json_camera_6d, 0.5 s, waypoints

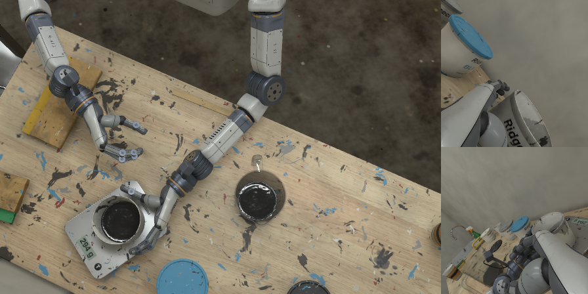R -188 -14 1133, 96 20 19, -15 96 -22, 31, tips 15 23 124, 21 70 125, 4 70 125, -13 71 122, -28 72 109. L -229 176 1176, -98 17 -5, -18 -97 19, 96, tips 15 30 113, 22 -123 113, 4 -123 114, -13 -124 111, -29 -119 90. Camera 1269, -1 -22 -97
{"right": {"position": [-0.188, -0.014, 1.133], "rotation": [0.232, -0.182, -0.956, -0.154, 0.963, -0.221], "gripper": 0.031, "thumb": [0.015, 0.023, 0.124], "index": [0.021, 0.070, 0.125], "middle": [0.004, 0.070, 0.125], "ring": [-0.013, 0.071, 0.122], "little": [-0.028, 0.072, 0.109]}, "left": {"position": [-0.229, 0.176, 1.176], "rotation": [0.017, -0.195, -0.981, -0.175, -0.966, 0.189], "gripper": 0.096, "thumb": [0.015, 0.030, 0.113], "index": [0.022, -0.123, 0.113], "middle": [0.004, -0.123, 0.114], "ring": [-0.013, -0.124, 0.111], "little": [-0.029, -0.119, 0.090]}}

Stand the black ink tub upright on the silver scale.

{"right": {"position": [-0.188, -0.014, 1.133], "rotation": [0.232, -0.182, -0.956, -0.155, 0.963, -0.221], "gripper": 0.031, "thumb": [0.015, 0.023, 0.124], "index": [0.021, 0.070, 0.125], "middle": [0.004, 0.070, 0.125], "ring": [-0.013, 0.070, 0.122], "little": [-0.028, 0.072, 0.110]}, "left": {"position": [-0.160, 0.153, 1.129], "rotation": [0.017, -0.195, -0.981, -0.175, -0.966, 0.189], "gripper": 0.096, "thumb": [0.015, 0.030, 0.112], "index": [0.021, -0.123, 0.113], "middle": [0.004, -0.123, 0.114], "ring": [-0.013, -0.124, 0.110], "little": [-0.029, -0.120, 0.089]}}
